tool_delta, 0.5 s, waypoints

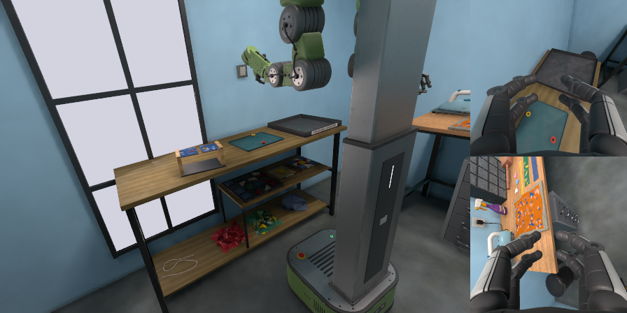R 1020 238 1265, 66 72 -22, -74 58 -33, 22, tips 18 -19 147, 18 19 146, -18 19 146, -18 -19 146. L 190 106 1416, 42 56 72, 82 10 -56, 36, tips 18 26 146, 18 -26 146, -18 -26 146, -18 26 146. Base. Camera 1290, -4 38 92, 99 11 0

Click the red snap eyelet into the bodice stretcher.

R500500500500500500499t500500500i500500500m500500500r500500500 L392497497497459487501i500500500m500500500r500500500 B500500500
